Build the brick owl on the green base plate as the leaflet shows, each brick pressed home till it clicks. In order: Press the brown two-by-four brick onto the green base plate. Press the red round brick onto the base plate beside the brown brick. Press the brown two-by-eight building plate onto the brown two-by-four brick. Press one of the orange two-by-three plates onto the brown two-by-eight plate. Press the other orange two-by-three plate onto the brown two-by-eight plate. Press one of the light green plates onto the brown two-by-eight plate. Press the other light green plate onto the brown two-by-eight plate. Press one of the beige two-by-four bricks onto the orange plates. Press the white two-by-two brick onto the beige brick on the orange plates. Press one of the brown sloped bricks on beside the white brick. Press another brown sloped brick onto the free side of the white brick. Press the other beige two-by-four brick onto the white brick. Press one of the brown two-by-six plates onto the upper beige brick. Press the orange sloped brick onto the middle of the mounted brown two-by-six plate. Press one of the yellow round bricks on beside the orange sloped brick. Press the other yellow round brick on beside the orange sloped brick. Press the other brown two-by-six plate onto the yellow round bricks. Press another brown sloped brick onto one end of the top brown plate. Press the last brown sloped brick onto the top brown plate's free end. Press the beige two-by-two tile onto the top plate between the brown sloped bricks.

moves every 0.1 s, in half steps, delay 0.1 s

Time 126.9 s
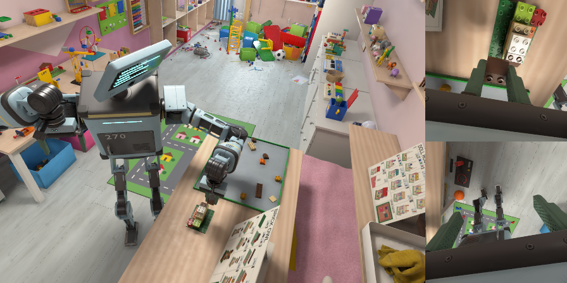C540 R382665419500600500402500480110e316646433 L516740425499600500406499533031e544704495

L453522456e478494450
L475524477
L491518493
L499506498
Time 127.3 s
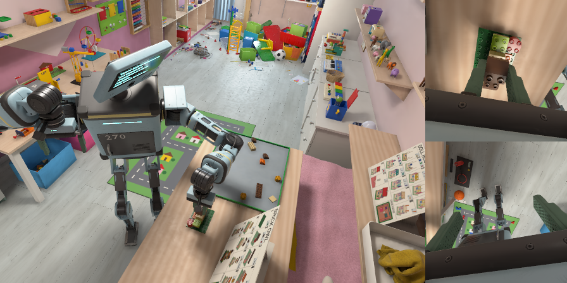C540 R382666419500600500402500480110e316646433 L505744415500600500406500533031e538705483

L500502500
hold
L500502500
L499512498501500497500
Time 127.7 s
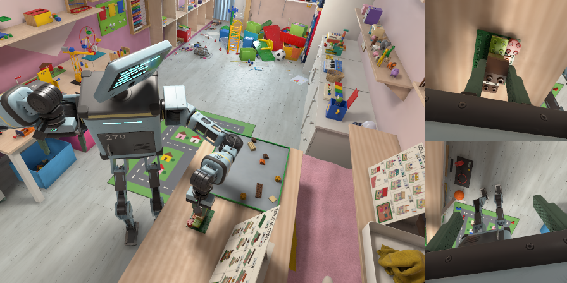C540 R382665419500600500402500480110e316646433 L505744415499600500406499533031e538705483

L498522497502500496500
L496526498
L498524501
L502518503
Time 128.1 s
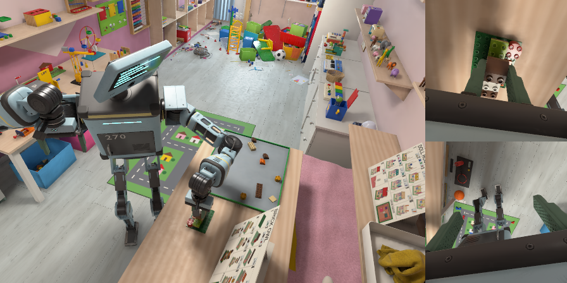C540 R382665419500600500402500480110e316646433 L504749415501600501406501533031e537706483

L502512503
L500506500
L500504500
hold
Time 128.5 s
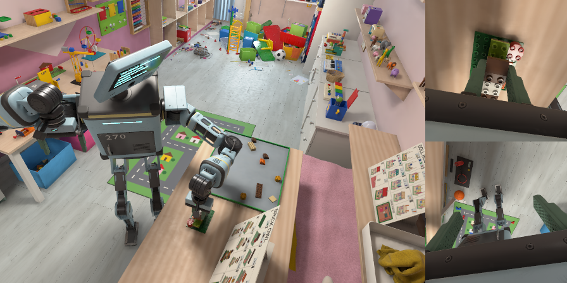C540 R382665419500600500402500480110e316646433 L504751415501600501406501533031e537708483

hold
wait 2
L501502502
hold
L500504500
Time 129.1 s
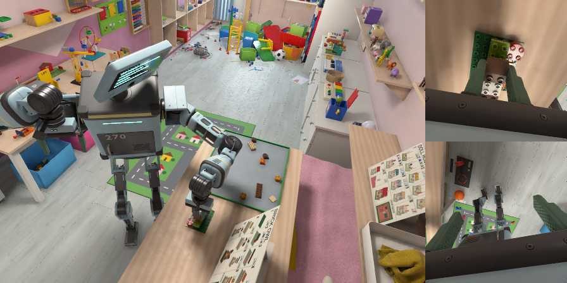C540 R382665419500600500402500480110e316646433 L505752415501600501406501533031e537708484

L500504500
L500506500
L500508500
L500512500
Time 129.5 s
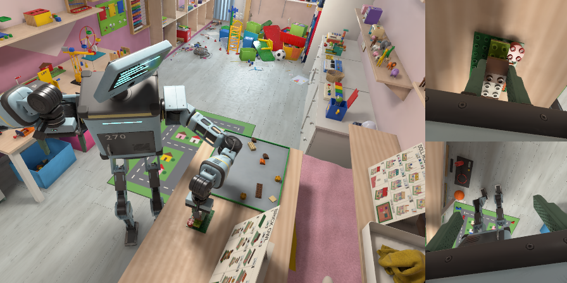C540 R382665419500600500402500480110e316646433 L505752415501600501406501533031e537708484

L500514500
L500514500
hold
L500514500
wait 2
L500506500
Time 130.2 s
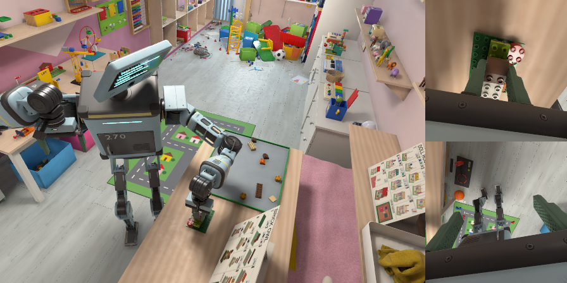C540 R382665419500600500402500480110e316646433 L505753415501600501406501533031e537708484

L500500500500500500513
hold
hold
hold
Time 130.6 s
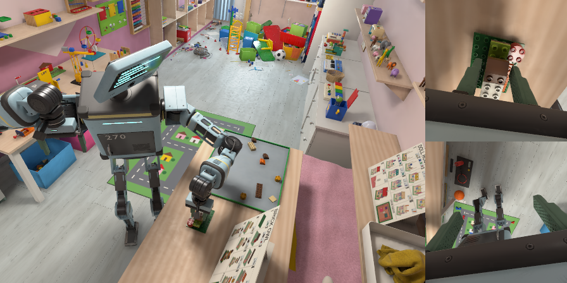C540 R382665419500600500402500480110e316646433 L505753415501600501406500533044e537709484

L500496500
L500476500
L501454502
L506444510500498500500
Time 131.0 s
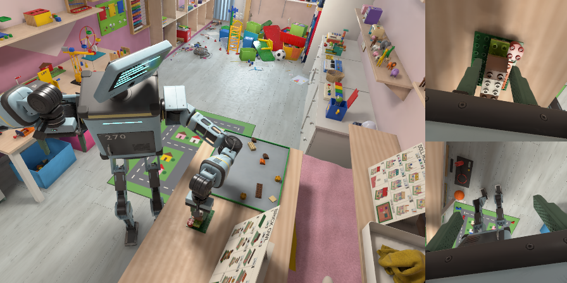C540 R382665419500600500402500480110e316646433 L505750415501600501406500533044e537708484

L513446522500496500500
L528460551500494500500
L543478577500492500500
L551494591500490500500e545474597
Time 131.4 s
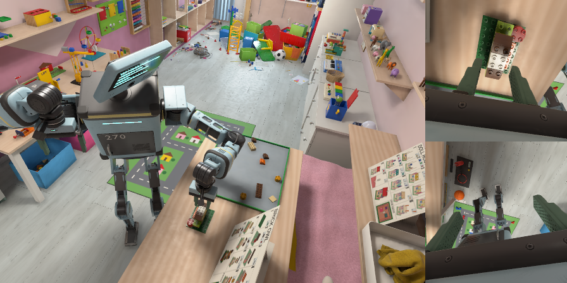C540 R382665419500600500402500480110e316646433 L509740423501600500405501530044e541703488

L552504597501488502500e540468608
L552508597501488502500e534464617
L552508597501488502500
L552508597501488502500
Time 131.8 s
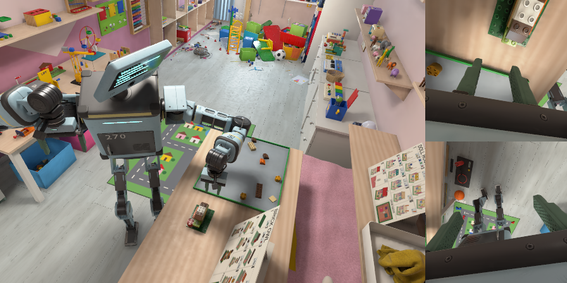C540 R382665419500600500402500480110e316646433 L521740444501600500402501522044e550697511

L555506598500488500500
L554506596500488500500
L552508597500486500500
L552508597501486502500
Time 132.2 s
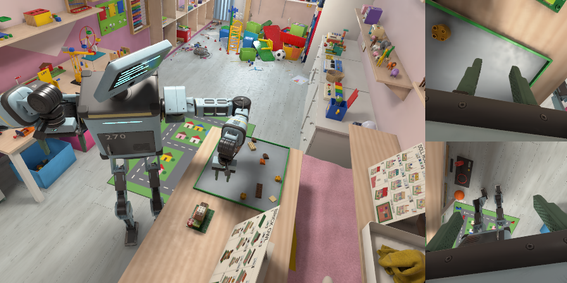C540 R382665419500600500402500480110e316646433 L532742465500600500401500513044e551683536

L553506599501486502500e462432594
L555506598500486500500e456442588
L554508596500486500500
L554506596500486500500
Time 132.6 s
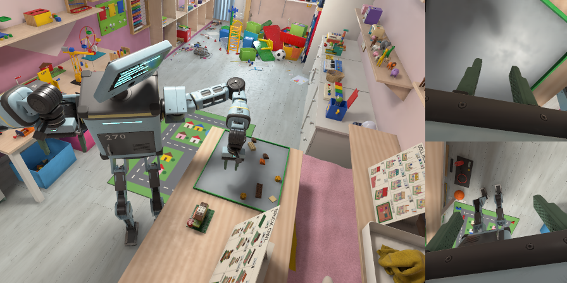C540 R382665419500600500402500480110e316646433 L544744486500600500400500502044e544668557

L554508596502488499500
L554506596502488499500
L554506596500486500500e456480551
L553508599500486500500e458488548
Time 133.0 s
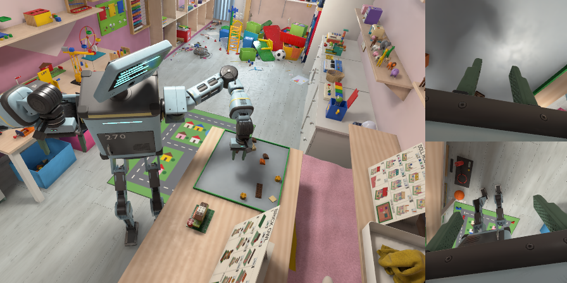C540 R382665419500600500402500480110e316646433 L556745506500600500400500493044e533659571

L552508597500488500500e462492538
L554508596500488500500e466496534
L553506594502488499500e472502528
L555506598502488499500
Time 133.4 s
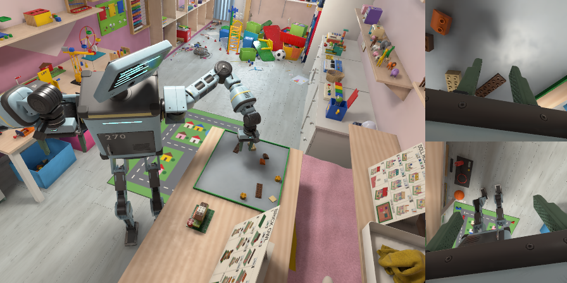C540 R382665419500600500402500480110e316646433 L568747527500600500401500483044e525657580

L554508596500490500500
L552512592500490500500
L548520586502490499500
L534526561
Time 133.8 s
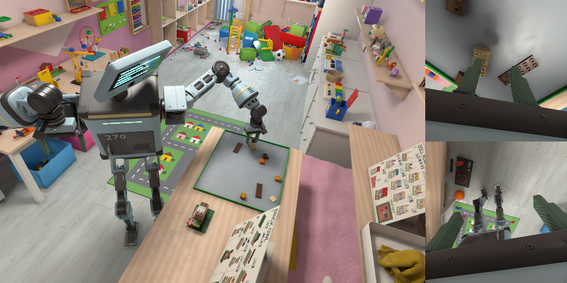C540 R382665419500600500402500480110e316646433 L579749548499600499403499475044e521659584

L518528531502496499500
L506518510
L501506502
hold
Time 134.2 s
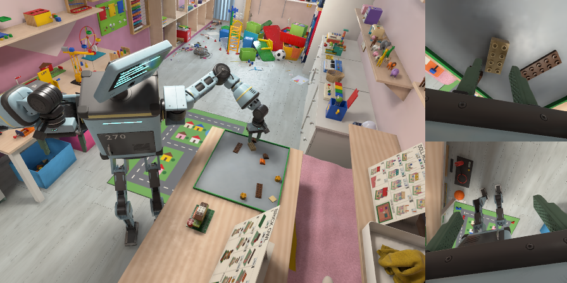C540 R382665419500600500402500480110e316646433 L583754554500600500404500473044e522662585

L500500500
L500504500
L500518500
L500534500
L500540500
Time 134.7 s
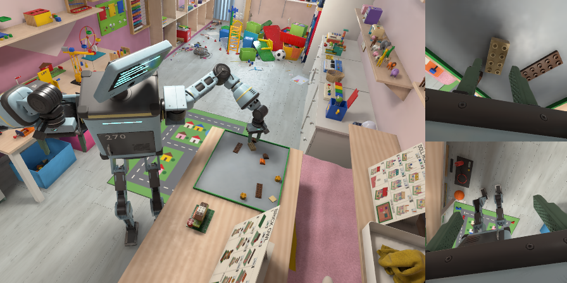C540 R382665419500600500402500480110e316646433 L583756554500600500404500473044e523663585

L500538500
L500532500
L499524498
L499514498
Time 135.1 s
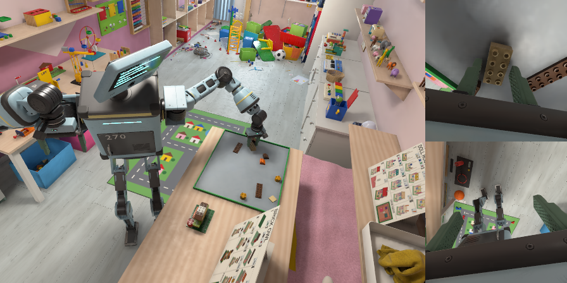C540 R382665419500600500402500480110e316646433 L583764554500600500404500473044e525666583

L500506500
hold
L500502500
L500500500500500500460
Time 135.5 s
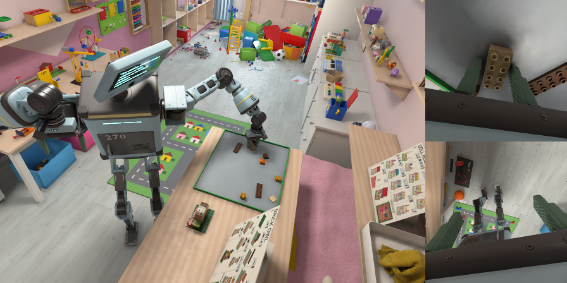C540 R382665419500600500402500480110e316646433 L583766554500600500404500473044e526667583

L500500500500500500460
L500500500500500500463
hold
hold
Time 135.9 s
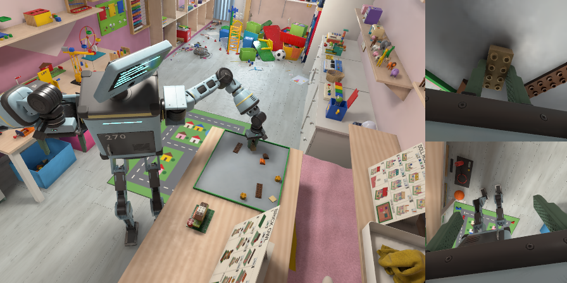C540 R382665419500600500402500480110e316646433 L583766554500600500404500473030e526667583

hold
L500476500
L499450498
L492438486500504500500
L483440471500506500500
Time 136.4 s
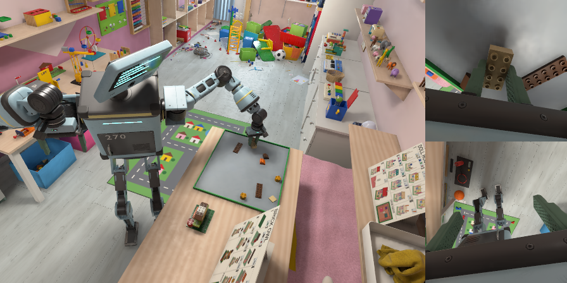C540 R382665419500600500402500480110e316646433 L583759553500600500404500473030e525665584

L468454442498508501500e488476503
L455468420498510501500e497480495
L447478406500512500500e508482486
L445486402500512500500
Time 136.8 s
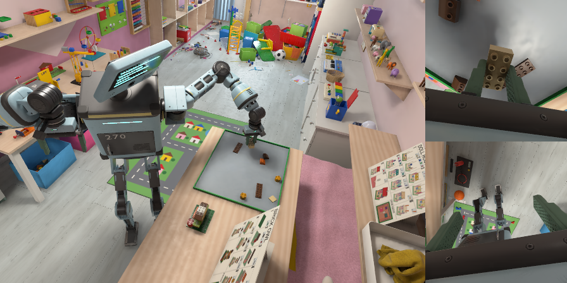C540 R382665419500600500402500480110e316646433 L575750540500600500402500479030e522659584

L444488401498512501500
L445488402499512503500
L445488402501514502500
L446490404500514500500
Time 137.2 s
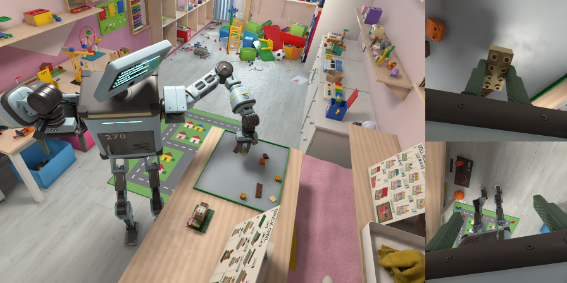C540 R382665419500600500402500480110e316646433 L562747519500600500401500489030e526656578

L445490402498514501500e538520462
L445488402498514501500e542528457
L444488401500514500500e548534447
L445488402500514500500
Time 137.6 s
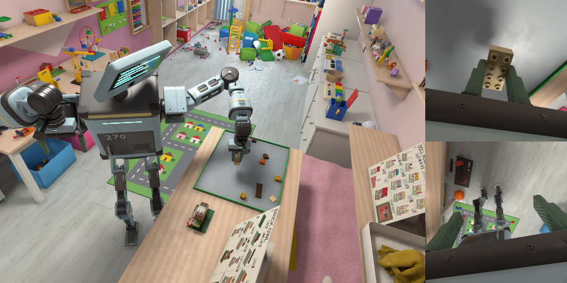C540 R382665419500600500402500480110e316646433 L550744498500600500400500499030e535660569

L445488402500514500500
L445488402498514501500
L448490403498514501500
L447490401500514500500
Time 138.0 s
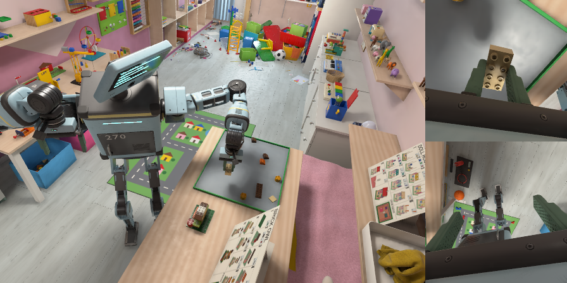C540 R382665419500600500402500480110e316646433 L538741477500600500400500510030e545670554

L445490402500514500500
L445492402500514500500
L444494401500514500500
L444494401499512498500e494570379
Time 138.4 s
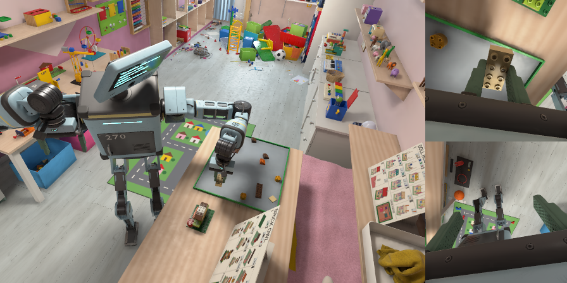C540 R382665419500600500402500480110e316646433 L526739456500600500402500520030e552687531

L444496401499512498500e483552380
L444498401500512500500
L444506405500512500500
L451512413497510499500
